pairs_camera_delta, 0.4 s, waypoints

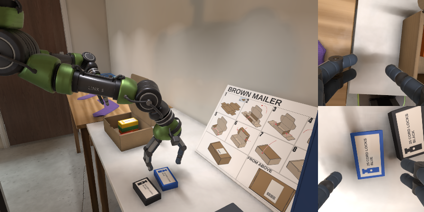R 17 182 641, -8 95 29, -94 3 -35, 83, tips 0 -51 145, 12 50 147, -12 49 147. L -288 -22 1063, 26 90 34, 49 18 -85, 40, tips 0 29 145, 12 -28 147, -12 -28 147. Base. Camera 1222, -1 -95 -32

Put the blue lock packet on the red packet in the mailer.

R: position x=-1 y=+31 z=+11 grip=-16 thumb thumb_x=+0 thumb_y=+9 thumb_z=+0 index index_x=+0 index_y=-7 index_z=+0 middle middle_x=+0 middle_y=-8 middle_z=+0 | L: position x=+0 y=+0 z=+0 rotation rx=+0.0 ry=+0.0 rz=+0.1 grip=+1 thumb thumb_x=+0 thumb_y=+0 thumb_z=+0 index index_x=+0 index_y=+0 index_z=+0 middle middle_x=+0 middle_y=+0 middle_z=+0 | base forward=+0 left=+0 turn_left=+0.0
